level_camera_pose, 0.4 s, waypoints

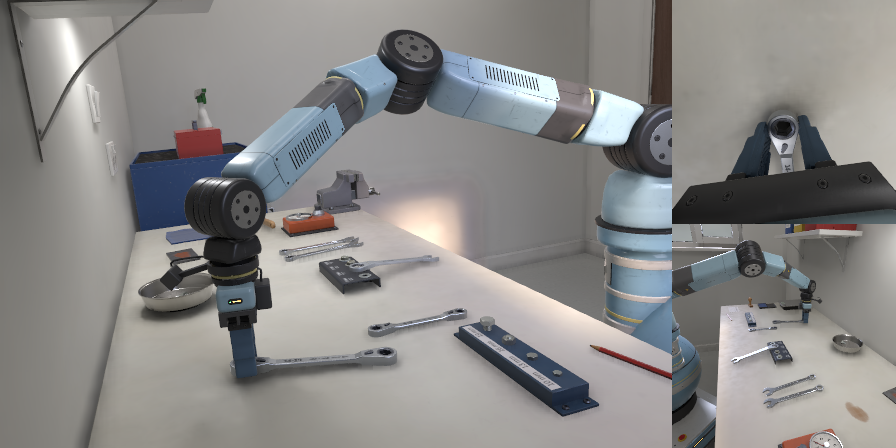R -159 348 701, 0 100 0, -14 0 99, 37. Camera 372, -2 22 97, 100 9 0
R460587425500600500486500599037

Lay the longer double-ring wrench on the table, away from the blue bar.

R460590426500600500486500599047
